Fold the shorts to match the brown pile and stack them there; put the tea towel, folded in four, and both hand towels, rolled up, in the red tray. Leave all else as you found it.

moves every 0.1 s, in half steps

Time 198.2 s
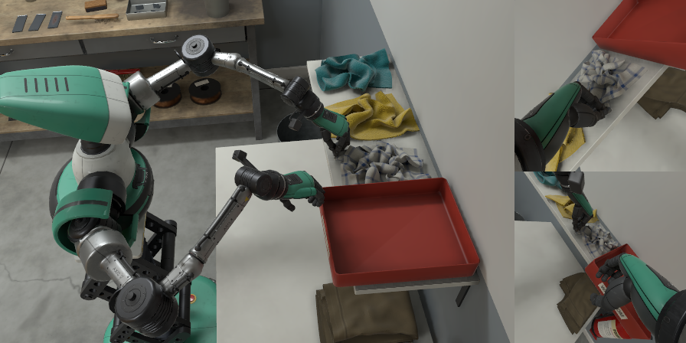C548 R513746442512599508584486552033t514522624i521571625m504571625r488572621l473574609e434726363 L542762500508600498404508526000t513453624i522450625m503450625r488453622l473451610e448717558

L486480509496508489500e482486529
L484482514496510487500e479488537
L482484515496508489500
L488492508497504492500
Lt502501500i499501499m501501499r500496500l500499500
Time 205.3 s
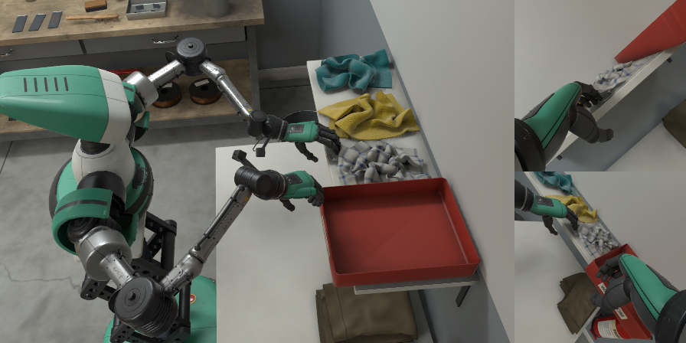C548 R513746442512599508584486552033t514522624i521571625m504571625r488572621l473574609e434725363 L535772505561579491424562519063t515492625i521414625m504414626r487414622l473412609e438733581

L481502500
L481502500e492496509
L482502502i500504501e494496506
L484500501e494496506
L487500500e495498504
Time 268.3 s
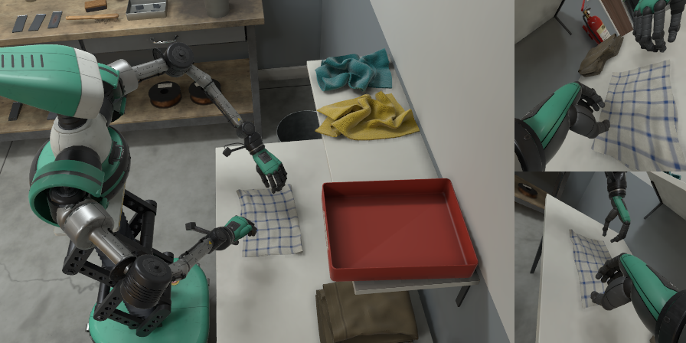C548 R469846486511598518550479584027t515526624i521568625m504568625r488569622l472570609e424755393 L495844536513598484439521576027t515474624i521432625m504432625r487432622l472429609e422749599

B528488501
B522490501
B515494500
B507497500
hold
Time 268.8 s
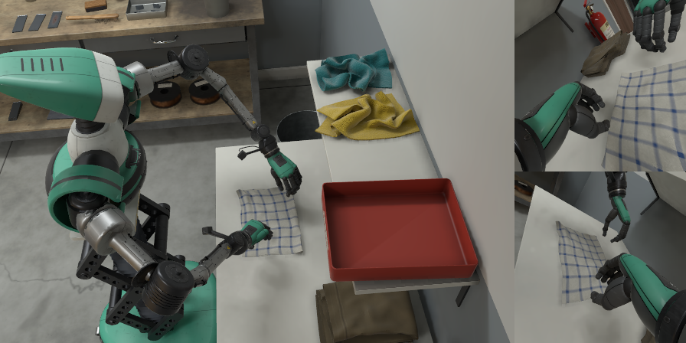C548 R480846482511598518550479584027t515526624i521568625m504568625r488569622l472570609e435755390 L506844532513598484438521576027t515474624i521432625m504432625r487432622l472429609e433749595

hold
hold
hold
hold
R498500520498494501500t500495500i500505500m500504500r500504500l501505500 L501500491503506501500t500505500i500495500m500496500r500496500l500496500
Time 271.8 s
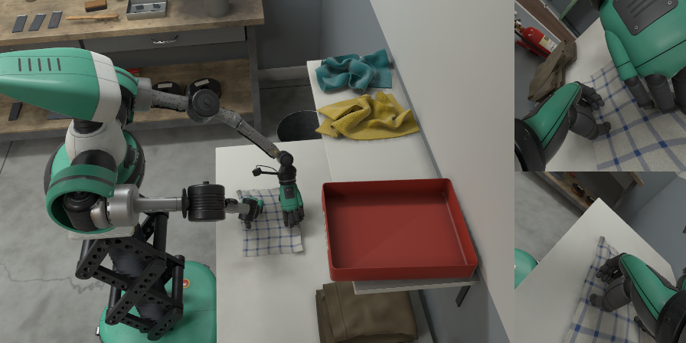C548 R473863516500600500501500600034t515522624i521571625m504570625r488569622l472573609e456749445 L507864518500600500487500599033t515478625i521429625m504430625r487430622l472428609e443769561

Rt500505500i500496500m500495500r500494500l500495500 Lt500495500i500504500m500505500r500506500l500505500
Ri500496500m500495500r500494500l500495500 Lt500495500i500504500m500505500r500506500l500505500
Rt501505500i500496500m500495500r500494500l500495500 Lt500495500i500505500m500505500r500506500l500506500
Rt501505500i500496500m500495500r500494500l500494500 Lt500494500i500504500m500505500r500506500l501506500
Rt501505500i500496500m500495500r500494500l500494500 Lt500494500i500504500m500505500r500506500l501506500
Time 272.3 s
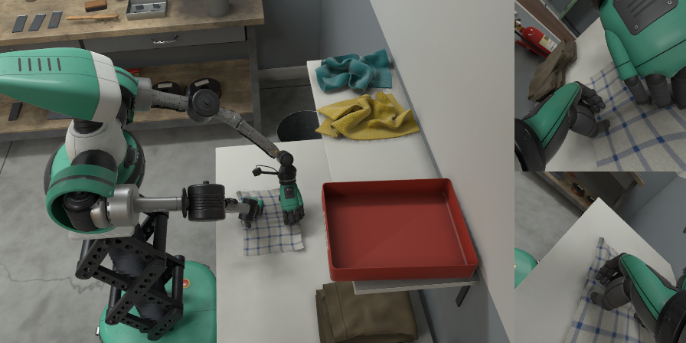C548 R473863516500600500501500600025t514525624i521566625m504564625r488561622l472566609e456749445 L507864518500600500487500599023t515474625i521435625m504436625r487438622l472435609e443768561

Rt500505500i501496500m500495500r500494500l500494500 Lt500494500i500505500m500505500r500506500l500506500
Rt500506500i501496500m500495500r500494499l500494500 Lt500494499m500505500r500506500l500505500
Rt500506500i500496501m500494500r500494499l500494500 Lt500493499i500505500m500505500r500506500l500505500
Rt500507500i500496501m500494500r500494500l500494500 Lt500493500i500505500m500505500r500506500l500506500
Rt501507500i500495500m500494500r500495500l500494500 L498510501t499499500i500505500m500506500r500506499l500506500
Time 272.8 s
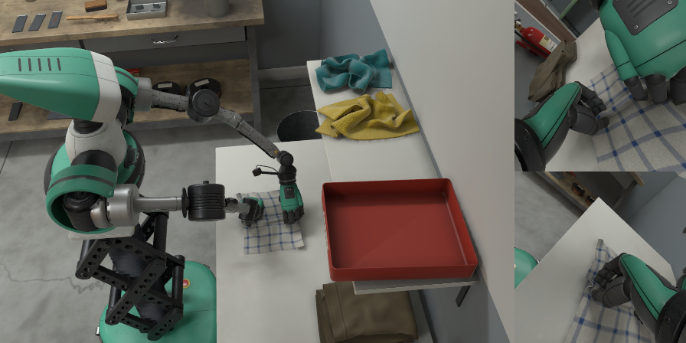C548 R473863516500600500501500600013t514530625i521559626m504556626r488553622l472557609e456749445 L507864518500600500487500599012t516468625i521441626m504442626r487447622l472444609e443768561

R499510498t501508499i500494499m500494499r500495500l500494500 Li500506500m500506500r500505499l500506500
Rt501504499i500494499m500494499l500495500 Li500507500m500501499
Ri500495500m500494499 Li500507499
Ri500495500 Li500508498
Ri500494499m500498499 Lt500488497m500505499
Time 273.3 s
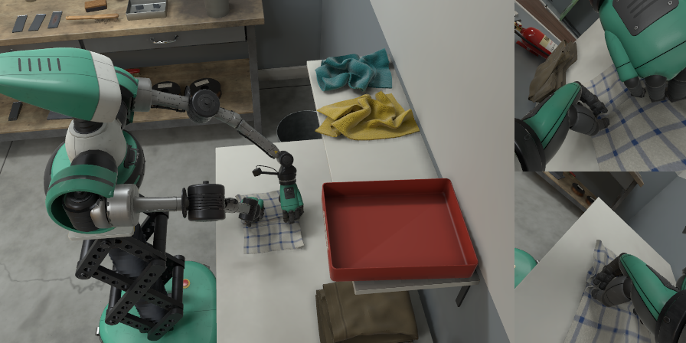C548 R473863516500600500501500600005t515531625i521552626m504550626r487547622l472549610e456749445 L507864518500600500487500599009t516470625i521447626m504444625r487453621l472451610e443769561

Rt501508499i500497499m500498499 Lt501478493i499511495m500508497
Rt502519495i499492497m501495498 Lt503469487i498516492m500510496
Rt503529489i499487494m501492496 Lt502471488i498516493
Rt504534486i498484493m501489495
Li497516493
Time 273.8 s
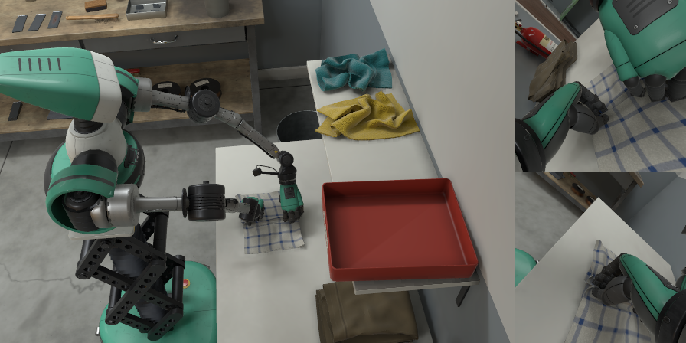C548 R473863516501600500501500600001t515534625i524550626m503550626r487547622l472549610e456749445 L507864518500600500487500599000t517463624i522449626m503447625r487453621l472451610e443769561

Rt503531487 Lt501473488m501508496
Li498517492m501509496
Rt504532487
Ri493486494
hold
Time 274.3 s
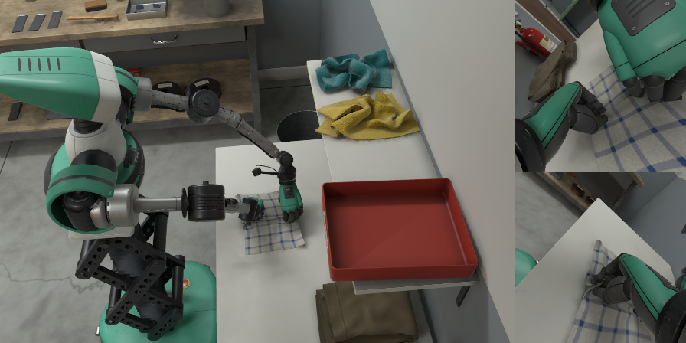C548 R473863516501600500501500600000t515536625i525548625m502549626r487547622l472549610e456749445 L507864518499600500487500599000t515463623i519448626m503448625r487453621l472451610e443769561

Rt504532486
Ri494485493
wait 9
R499504498 L503502501
R499496498 L503494501
R499486498 L503484501
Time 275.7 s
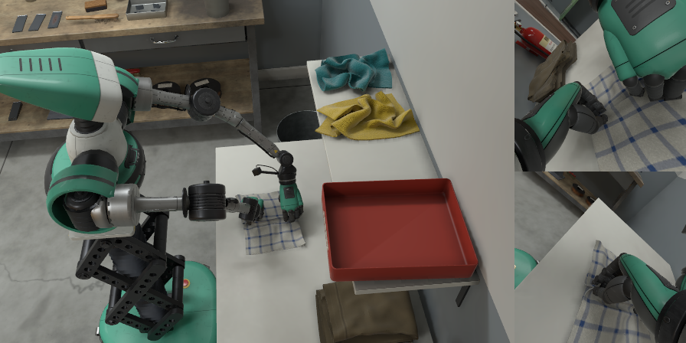C548 R473862516500600500501500600000t514536625i523549625m501550627r487547622l472549610e456748445 L507864518499600500487500599000t515462623i519448626m503448625r487453621l472451610e443768562

R499476498 L501474502i501519492
R496466501 L499466503
R495462504 L497460503
R496456508 L496454508
R494456508 L496452508t503473488
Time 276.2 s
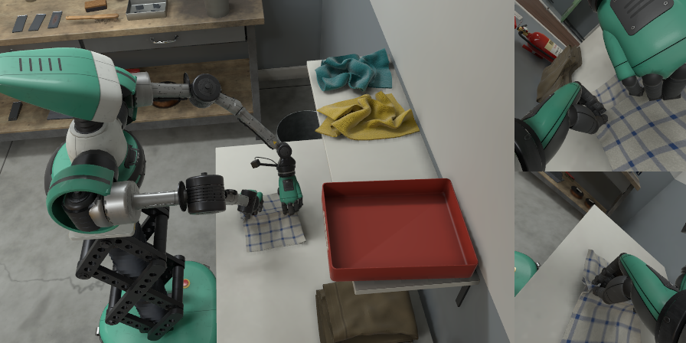C548 R473853517500600500501500600000t514536625i523549625m501550627r487547622l472549610e456740444 L506854519500600500487500599000t516462623i519448626m503448625r487453621l472451610e444759569

R496470506 L497468505500500500500
hold
hold
Lm502509496
hold
hold
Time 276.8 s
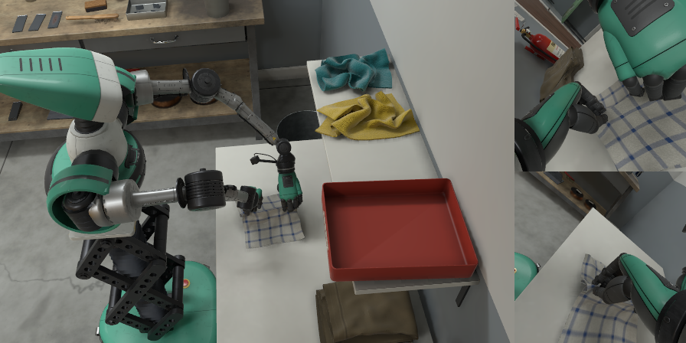C548 R472850517500600500501500600000t514536625i523549625m501550627r487547622l472549610e456736444 L506851519500600500487500599000t516462624i519448626m503448626r487453621l472451610e444756572

hold
hold
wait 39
R497486503504500501500 L499486503504500501500
R492470507508500499500 L494470506509500501500
R487456511513500500500 L490456514513502500500e502450518
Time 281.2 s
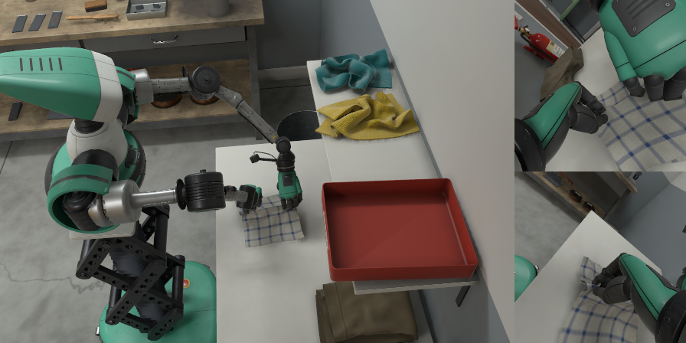C548 R472847518500600503501497600000t514536625i523549625m501550627r487547622l472549610e456735442 L505848520499600503487497599000t516462624i519448626m504448626r487453621l472451610e445752573

R484448516517500501500 L485448518517502501500e498448524
R484446520519500500500 L486444522520500502500e495448523
R485450524519500500500 L487446525520500502500e497448516
R484456529523500501500 L486454528522500503500e497452510
R485460530525500500500 L487456532527500504500e497458505
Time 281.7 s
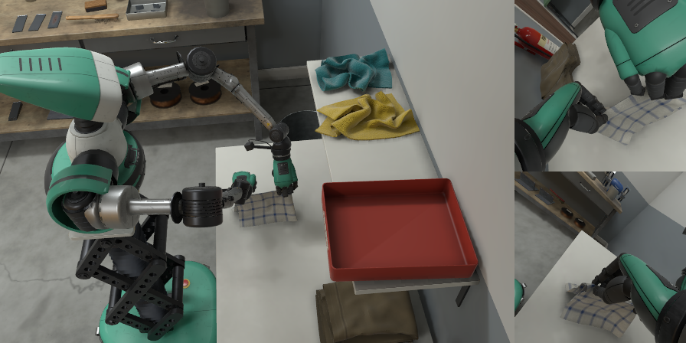C548 R468834524500598520501480598000t514537625i523549625m501550627r487547622l472549609e455736430 L501835526498598520487480597000t516462624i519448626m504448626r487453621l472451610e443738578

R486462534527500499500 L489458535529500505500e494464506
R485466537528500501500 L489464537528500503500e496474506
R487474532523500501500 L492472532524500502500e496484506
R491484524517500501500 L494480525518500502500e494494508
R496492514511500501500 L497488516
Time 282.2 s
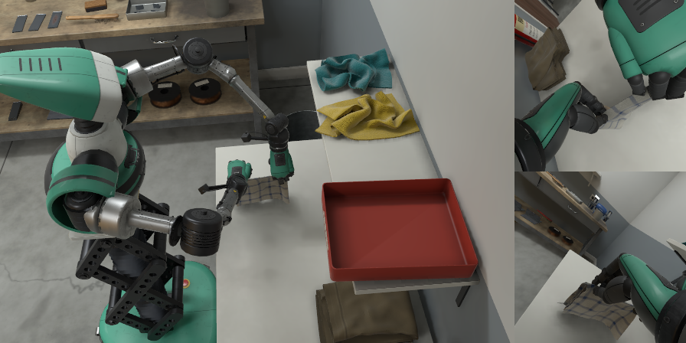C548 R465826533501592539501461592000t514537625i523549625m501550627r487547622l472549609e454748421 L498827535495592539488460591000t516462624i519448626m504448626r487453621l472451610e442732580

L500496506504500501500
hold
hold
hold
hold
